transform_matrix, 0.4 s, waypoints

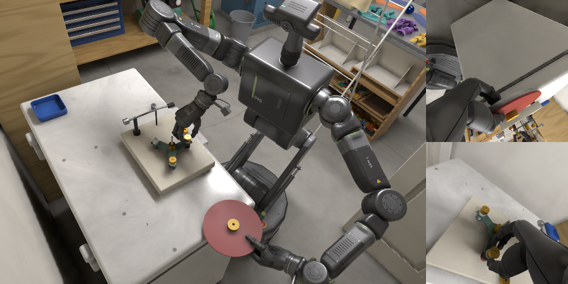R 383 -127 944, 0 1 -100, 95 -31 0, 24, tips 16 27 125, 25 65 125, 6 66 124, -10 43 56, -22 42 51. L 491 253 856, 4 -97 24, -1 24 97, 10, tips 15 -35 124, 23 -60 125, 6 -60 125, -10 -43 56, -22 -41 51. Base. Camera 913 362 1756, -54 -38 -75, -67 74 10
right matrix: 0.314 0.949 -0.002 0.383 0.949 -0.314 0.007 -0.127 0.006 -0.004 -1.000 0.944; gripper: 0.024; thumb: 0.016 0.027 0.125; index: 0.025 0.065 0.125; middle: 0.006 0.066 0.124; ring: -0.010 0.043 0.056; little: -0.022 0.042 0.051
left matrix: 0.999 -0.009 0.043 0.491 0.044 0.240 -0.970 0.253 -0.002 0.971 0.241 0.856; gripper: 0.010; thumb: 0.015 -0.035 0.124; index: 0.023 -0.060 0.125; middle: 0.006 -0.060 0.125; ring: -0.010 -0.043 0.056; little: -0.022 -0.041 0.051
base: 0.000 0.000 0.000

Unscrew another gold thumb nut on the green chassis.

right matrix: 0.933 0.359 0.001 0.383 0.359 -0.933 0.002 -0.127 0.002 -0.001 -1.000 0.944; gripper: 0.026; thumb: 0.016 0.026 0.125; index: 0.024 0.067 0.126; middle: 0.006 0.067 0.125; ring: -0.010 0.041 0.064; little: -0.021 0.040 0.057
left matrix: 0.999 -0.012 0.043 0.491 0.044 0.250 -0.967 0.254 0.001 0.968 0.250 0.858; gripper: 0.000; thumb: 0.020 -0.080 0.096; index: 0.018 -0.029 0.108; middle: 0.004 -0.035 0.110; ring: -0.010 -0.044 0.056; little: -0.021 -0.041 0.052
